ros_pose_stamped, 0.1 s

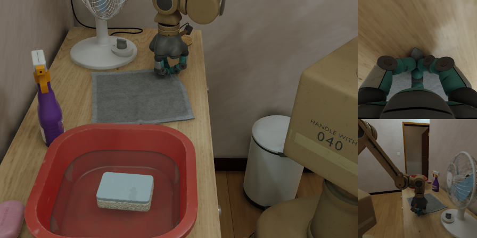R 292 -522 19, 0 0 -100, 34 94 0, 5, tips 0 -15 112, 11 6 111, -10 6 111. Camera 1014 226 624, -57 -56 -60, -71 70 3
pose: {position: {x: 0.2919, y: -0.5225, z: 0.0190}, orientation: {x: -0.174, y: -0.985, z: -0.001, w: 0.000}}
gripper: {position: 0.0053}
thumb: {thumb_x: 0.0000, thumb_y: -0.0148, thumb_z: 0.1121}
index: {index_x: 0.0107, index_y: 0.0062, index_z: 0.1110}
middle: {middle_x: -0.0104, middle_y: 0.0060, middle_z: 0.1110}

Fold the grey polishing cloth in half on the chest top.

pose: {position: {x: 0.2920, y: -0.5225, z: 0.0193}, orientation: {x: -0.173, y: -0.985, z: -0.001, w: 0.000}}
gripper: {position: 0.0000}
thumb: {thumb_x: 0.0000, thumb_y: -0.0063, thumb_z: 0.1065}
index: {index_x: -0.0017, index_y: -0.0008, index_z: 0.0994}
middle: {middle_x: 0.0031, middle_y: -0.0015, middle_z: 0.0985}
